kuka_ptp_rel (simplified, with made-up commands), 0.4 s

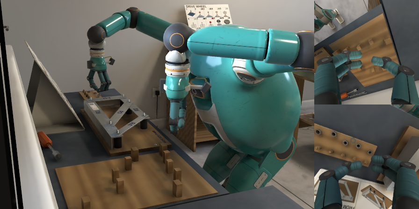R joints 121 95 -91 118 101 -80 -64, 456 -317 56, 0 0 -100, -38 93 0, 19, tips 0 -18 130, 12 17 131, -12 17 131. L joints 145 108 -106 112 -72 93 91, 430 402 137, 0 -1 -100, 51 86 -1, 19, tips 0 19 129, 12 -18 131, -12 -17 130. Torso joints 355. Base. Camera 830 1262 504, -36 -88 -30, -93 37 1

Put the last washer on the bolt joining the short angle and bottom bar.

R: PTP_REL {A1 -6.01, A2 5.24, A3 1.10, A4 1.83, A5 -2.28, A6 3.22, A7 -40.94}
R: GRIP(18.5)
L: GRIP(19.2)
